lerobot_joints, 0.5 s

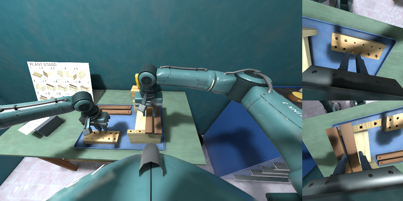R joints 84 14 -88 97 84 -92 83, 411 9 170, -1 0 -100, 1 100 0, 37. L joints 73 62 -93 119 74 -78 57, 375 251 83, 1 -1 -100, 3 100 -1, 20. Torso joints 410. Base. Head 0 45. Camera 110 0 560, 71 0 -71, 0 -100 0
{"right_j1.pos": 83.8, "right_j2.pos": 14.1, "right_j3.pos": -87.8, "right_j4.pos": 96.9, "right_j5.pos": 84.4, "right_j6.pos": -91.6, "right_j7.pos": 83.1, "right_grip.pos": 34, "left_j1.pos": 73.0, "left_j2.pos": 62.0, "left_j3.pos": -92.8, "left_j4.pos": 119.1, "left_j5.pos": 74.1, "left_j6.pos": -77.9, "left_j7.pos": 57.4, "left_grip.pos": 18, "t1.pos": 409.7, "forward.pos": 0.0, "left.pos": 0.0, "turn_left.pos": 0.0, "pan.pos": 0.0, "tilt.pos": 45.1}

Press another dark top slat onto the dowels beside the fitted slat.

{"right_j1.pos": 83.8, "right_j2.pos": 13.4, "right_j3.pos": -87.5, "right_j4.pos": 92.0, "right_j5.pos": 84.4, "right_j6.pos": -91.5, "right_j7.pos": 78.9, "right_grip.pos": 11, "left_j1.pos": 73.0, "left_j2.pos": 62.0, "left_j3.pos": -92.8, "left_j4.pos": 119.1, "left_j5.pos": 74.1, "left_j6.pos": -77.9, "left_j7.pos": 57.4, "left_grip.pos": 18, "t1.pos": 409.7, "forward.pos": 0.0, "left.pos": 0.0, "turn_left.pos": 0.0, "pan.pos": 0.0, "tilt.pos": 45.1}
